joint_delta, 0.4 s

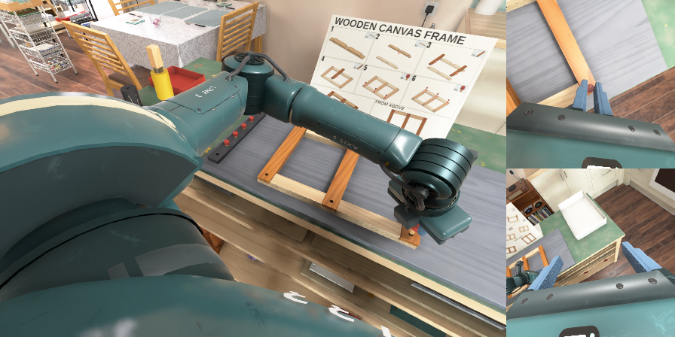R joints 22 102 27 125 -80 82 43, 376 -346 1287, 76 3 -65, -1 -100 -6, 110. L joints 80 31 -92 111 -124 75 66, 482 54 928, 42 -14 -90, -31 -95 0, 13. Torso joints 407. Base. Head 51 46. Camera 81 62 1336, 44 54 -72, 77 -64 0

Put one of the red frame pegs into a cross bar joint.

R500501500499501500500500 L498497491492494489501487 B500500500
